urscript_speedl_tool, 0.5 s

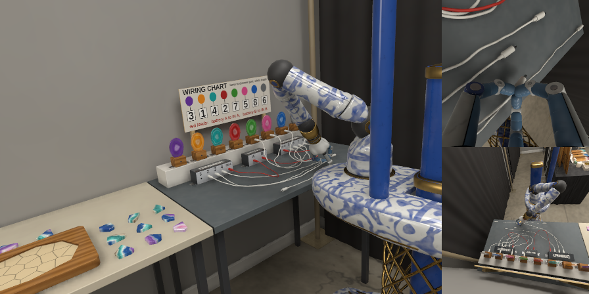R 450 496 1351, 47 83 30, 82 -28 -50, 1, tips 0 -9 133, 6 3 130, -8 7 133. Base. Camera 1347, -3 26 96, 99 11 0

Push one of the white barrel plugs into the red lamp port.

speedl(in_tool([0.027, -0.011, -0.060, 0.08, 0.08, -0.14]), a=5)
rq_move(255)
set_thumb([0.000, 0.007, -0.005])
set_index([-0.007, -0.004, -0.006])
set_middle([0.006, -0.004, -0.007])
set_base([0.000, 0.000, 0.000])
